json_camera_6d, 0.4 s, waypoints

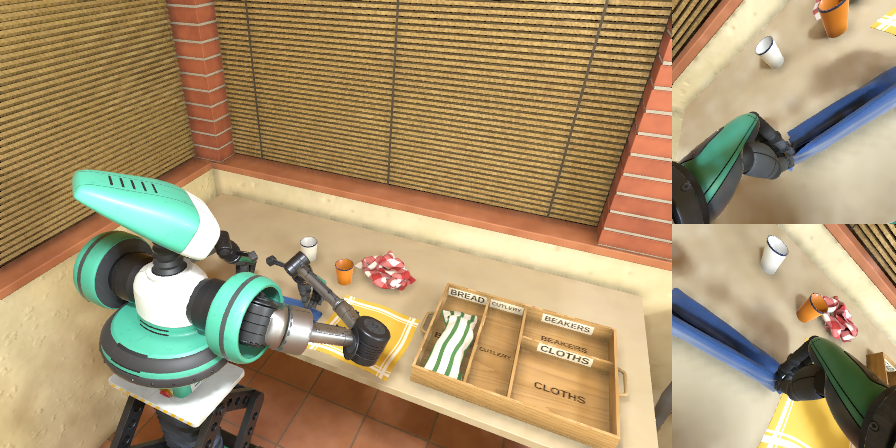R -95 257 1519, -6 91 40, 44 -34 83, 0, tips 14 39 125, 21 51 126, 4 50 126, -12 47 122, -28 49 109. L -308 207 1606, -6 91 40, -42 34 -84, 0, tips 15 -37 125, 22 -50 125, 4 -49 125, -12 -47 122, -27 -49 110. Base. Camera 1915, -1 -84 -54
{"right": {"position": [-0.095, 0.257, 1.519], "rotation": [-0.896, -0.230, 0.380, 0.439, -0.336, 0.833], "gripper": 0.000, "thumb": [0.014, 0.039, 0.125], "index": [0.021, 0.051, 0.126], "middle": [0.004, 0.050, 0.126], "ring": [-0.012, 0.047, 0.122], "little": [-0.028, 0.049, 0.109]}, "left": {"position": [-0.308, 0.207, 1.606], "rotation": [0.904, 0.221, -0.365, -0.422, 0.339, -0.841], "gripper": 0.000, "thumb": [0.015, -0.037, 0.125], "index": [0.022, -0.050, 0.125], "middle": [0.004, -0.049, 0.125], "ring": [-0.012, -0.047, 0.122], "little": [-0.027, -0.049, 0.110]}, "base": [0.000, 0.000, 0.000]}

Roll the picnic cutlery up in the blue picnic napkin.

{"right": {"position": [-0.089, 0.246, 1.526], "rotation": [-0.897, -0.229, 0.379, 0.436, -0.308, 0.846], "gripper": 0.000, "thumb": [0.015, 0.051, 0.122], "index": [0.020, 0.043, 0.123], "middle": [0.004, 0.047, 0.124], "ring": [-0.012, 0.046, 0.122], "little": [-0.028, 0.049, 0.109]}, "left": {"position": [-0.302, 0.195, 1.613], "rotation": [0.904, 0.223, -0.364, -0.419, 0.302, -0.856], "gripper": 0.000, "thumb": [0.016, -0.048, 0.122], "index": [0.021, -0.044, 0.124], "middle": [0.004, -0.048, 0.125], "ring": [-0.012, -0.047, 0.122], "little": [-0.027, -0.049, 0.110]}, "base": [0.000, 0.001, 0.001]}
